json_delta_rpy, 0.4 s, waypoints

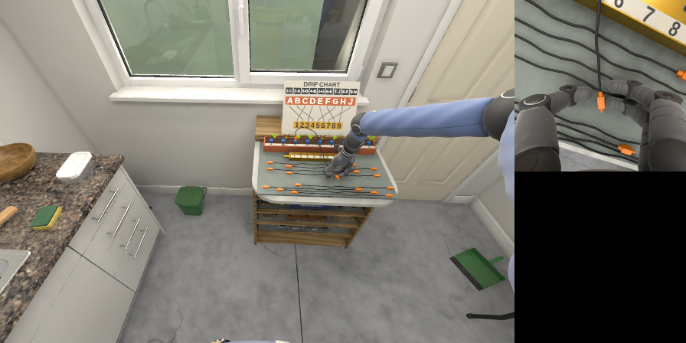R 918 -390 859, 14 5 -99, 31 -95 0, 21, tips 0 -22 159, 15 21 160, -15 21 160. Base. Camera 139 -6 1710, 68 2 -73, 2 -100 0

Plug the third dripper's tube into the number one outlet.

{"arm": {"position": {"x": -1.9, "y": -1.0, "z": -1.0}, "grip": 0.06, "thumb": {"thumb_x": 0.0, "thumb_y": 5.0, "thumb_z": 0.0}, "index": {"index_x": 0.0, "index_y": -7.2, "index_z": 0.1}, "middle": {"middle_x": 0.0, "middle_y": -7.2, "middle_z": 0.0}}}
